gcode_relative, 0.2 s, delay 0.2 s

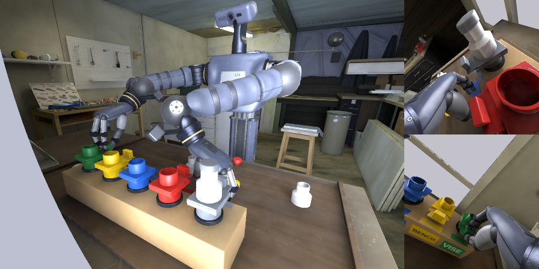R 684 -148 135, 31 -2 -95, 95 -4 31, 7, tips 15 35 124, 24 56 127, 7 57 126, -10 43 56, -22 42 51. L 635 173 52, -1 0 -100, 8 -100 0, 33, tips 15 -23 124, 24 -71 125, 6 -71 125, -10 -40 66, -22 -39 59. Base. Camera 972 344 321, -82 -49 -29, -51 86 0

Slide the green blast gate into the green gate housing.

T1 G91 G1 X-0.3 Y-0.1 Z7.8 A0.0 B0.0 C0.0 S14.3
T1 M100 (thumb) -0.1 -2.8 -0.1
T1 M100 (index) -0.1 2.8 -0.3
T1 M100 (middle) 0.3 2.7 -0.2
T2 G91 G1 X0.0 Y0.0 Z-6.9 A0.0 B0.0 C0.0 S21.3
T2 M100 (thumb) 0.1 -1.8 0.0
T2 M100 (index) 0.0 3.6 0.0
T2 M100 (middle) 0.0 2.7 0.0
